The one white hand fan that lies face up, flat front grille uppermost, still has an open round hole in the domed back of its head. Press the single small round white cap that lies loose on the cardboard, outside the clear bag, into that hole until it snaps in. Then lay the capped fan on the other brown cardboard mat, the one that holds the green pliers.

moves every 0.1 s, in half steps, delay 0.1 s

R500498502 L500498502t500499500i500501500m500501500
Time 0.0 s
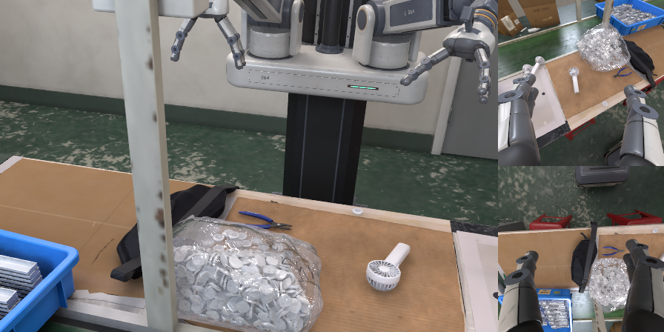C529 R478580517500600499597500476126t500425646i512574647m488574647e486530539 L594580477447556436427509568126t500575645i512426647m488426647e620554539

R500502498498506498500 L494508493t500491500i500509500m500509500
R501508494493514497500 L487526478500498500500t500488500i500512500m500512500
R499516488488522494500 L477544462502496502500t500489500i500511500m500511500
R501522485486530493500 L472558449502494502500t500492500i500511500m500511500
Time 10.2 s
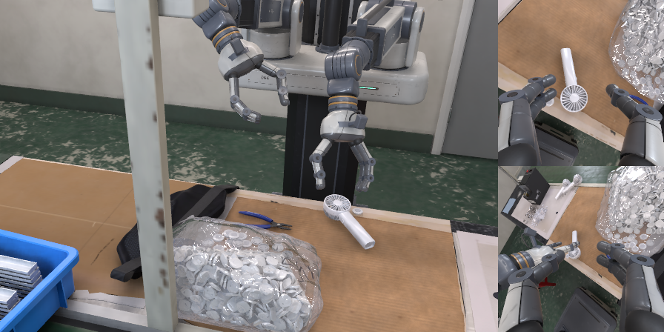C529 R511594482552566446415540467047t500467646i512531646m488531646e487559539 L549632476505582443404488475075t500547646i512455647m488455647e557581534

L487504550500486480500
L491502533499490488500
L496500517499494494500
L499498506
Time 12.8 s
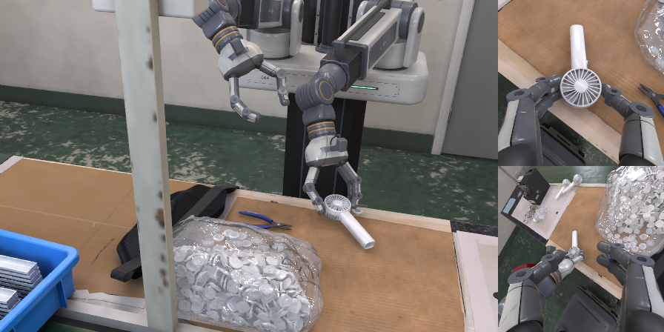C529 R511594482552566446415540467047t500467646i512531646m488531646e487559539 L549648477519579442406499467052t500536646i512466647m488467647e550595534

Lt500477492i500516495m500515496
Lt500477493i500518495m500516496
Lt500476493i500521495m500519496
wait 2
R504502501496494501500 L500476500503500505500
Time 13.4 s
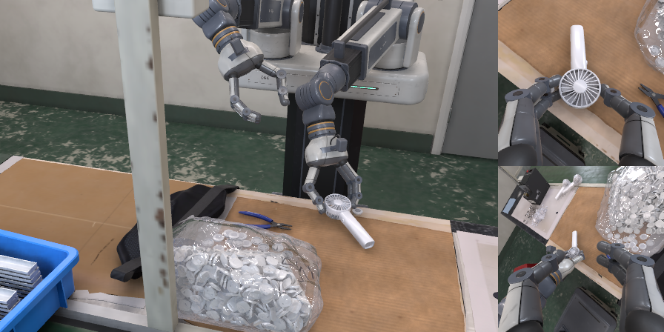C529 R511594482552566446415540467047t500467646i512531646m488531646e487559539 L549648477519579442406499467050t500533645i512465646m488467646e550595534

R508508498494488499500 L502452498507500511500
R511514495490482500500 L501432496509500514500
R513516495488478501500 L501422496510498518500
R515516495486476501500 L501426496513498522500
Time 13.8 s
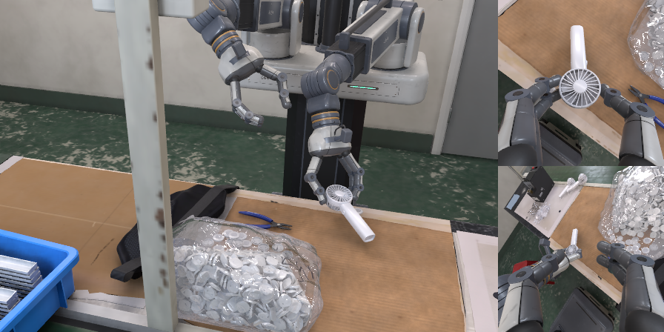C529 R512597481557563448418538457047t500467646i512531646m488531646e485563537 L549638476513583446406494467050t500533645i512465646m488467646e554584531

R515518495485476499500 L503436495515500523500
R515518495485478499500 L503452495516500527500
R513516495485478499500 L503464495517498529500
R513514495483478498500 L503472497519498529500
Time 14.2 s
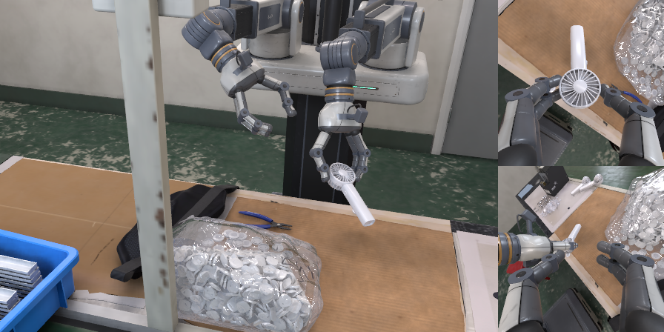C529 R516601480565558452427533440047t500467646i512531646m488531646e484569533 L549627476498590456409481464050t500533645i512465646m488467646e561573525

R511516495481480498500 L503474497519498529500
R511516495481480498500 L503476497519498529500
R511514495481480498500 L503476497519498531500
R511514495481482496500 L503476497519500531500
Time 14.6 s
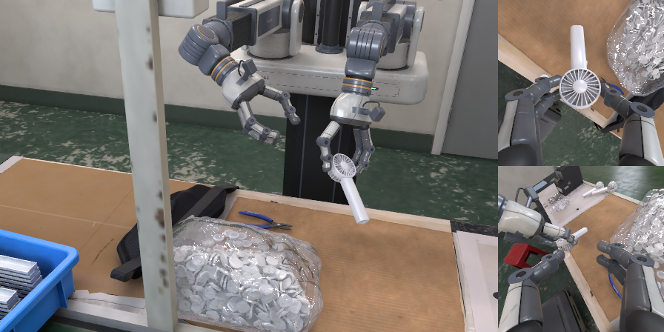C529 R518604479573552455437525426047t500467646i512531646m488531646e482575530 L550622475480593468414468460050t500533645i512465646m488467646e570568518

R509514496479482497500 L503476497519500531500
R509514496479484497500 L503476497519500529500
R507514496477484497500 L503476495519498529500
R507514496477486497500 L503476495519498529500
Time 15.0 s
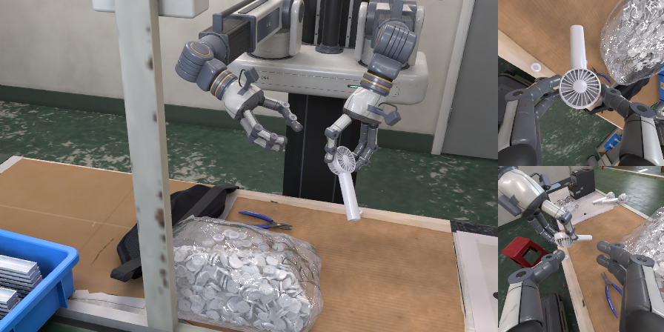C529 R520607477580543458447515416047t500467646i512531646m488531646e480582527 L550618474461590481423457454050t500533645i512465646m488467646e579566510

R507514496477486497500 L503476497519498531500
R507514496476486495500 L503478497519498531500
R505512497476488495500 L503478497519498531500
R503512495476488495500 L503478497519500529500
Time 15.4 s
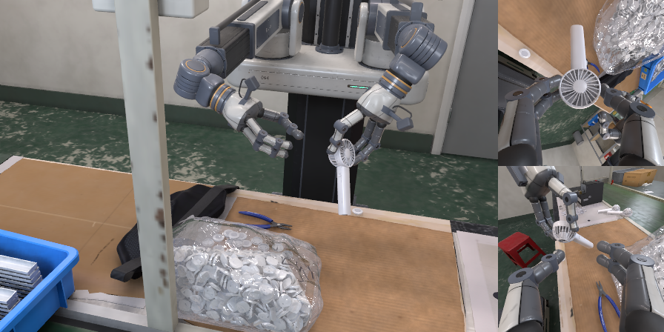C529 R522611476585534459456501410047t500467646i512531646m488531646e478589525 L550614474443582492433448446050t500533645i512465646m488467646e588567503

R503512495474490495500 L503476497517500529500
R503514495474490495500 L503478497519498531500
R502514498474492495500 L502478500519498531500
R502514498474494495500 L504478499519498531500
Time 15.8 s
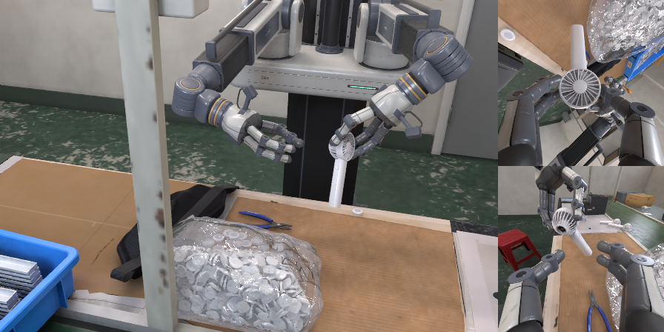C529 R522613475589524461463486408047t500467646i512531646m488531646e477597523 L550609473427569501446443438050t500533645i512465646m488467646e596570497

R500512498472494496500 L502478498519500529500
R499512496472494496500 L503480497519500529500
R497512495474496495500 L502478498519500531500
R497514497474498495500 L504478499519498531500
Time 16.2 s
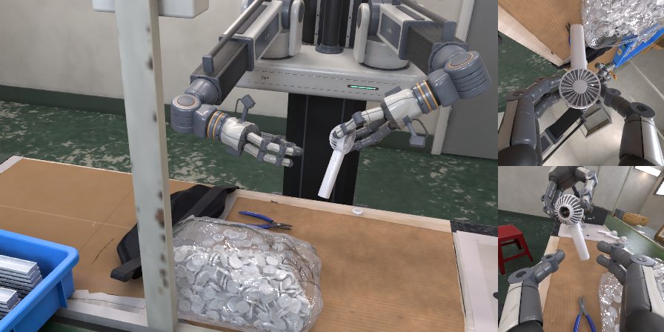C529 R522616474591514461466470411047t500467646i512531646m488531646e476604521 L550605472415552509458442430050t500533645i512465646m488467646e602575492

R498512498474498495500 L502480500519498529500
R498510498477500497500 L502482500516498525500
R496508499481500498500 L502486500513500520500
R498504500487500499500 L500490500507500511500
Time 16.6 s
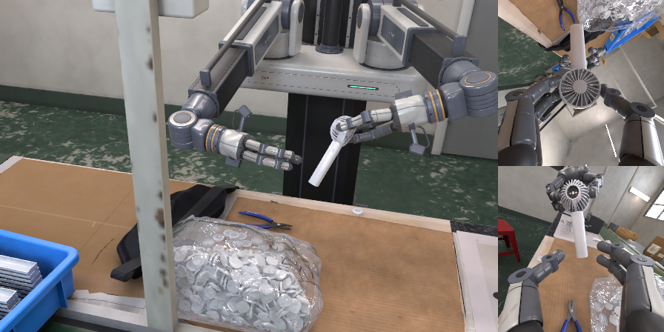C529 R522619473591505460466456417047t500467646i512531646m488531646e475611521 L550601472407533513470444423050t500533645i512465646m488467646e605581489

hold
R500498502
hold
hold
hold
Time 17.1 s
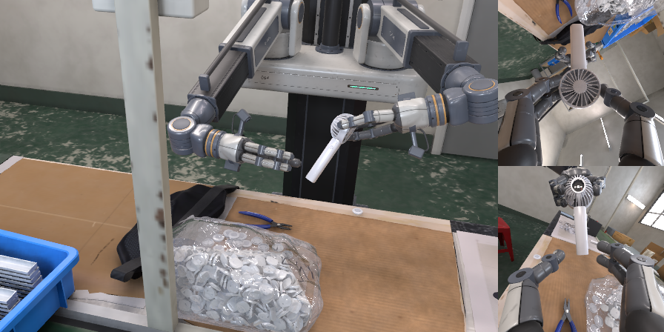C529 R521620473592503460466453419047t500467646i512531646m488531646e474612521 L550601472406530514471445422050t500533645i512465646m488467646e606582489

hold
R517496494498500500500t500501500
R534494486498498500500t500507498i500495499m500495499
R547494481t500503500i500497500m500497500
R549496481498498500500t500506499i500496500m500496500
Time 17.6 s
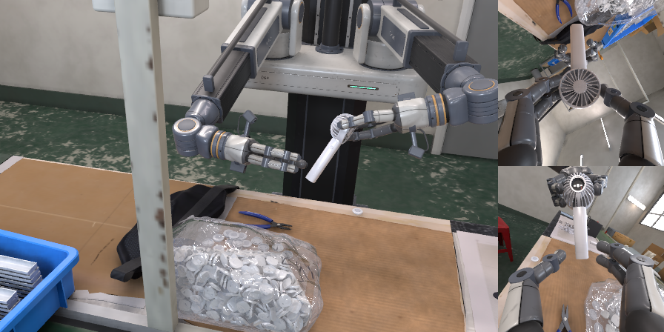C529 R527619470592503461467453419040t500471645i512529646m488529646e479612518 L550601472406530514471445422050t500533645i512465646m488467646e606582489

R542498485t500513497i500490498m500490498
R528496490t500502500i500499500m500499500
R514496497t500497502i500501501m500501501
Rt500493502
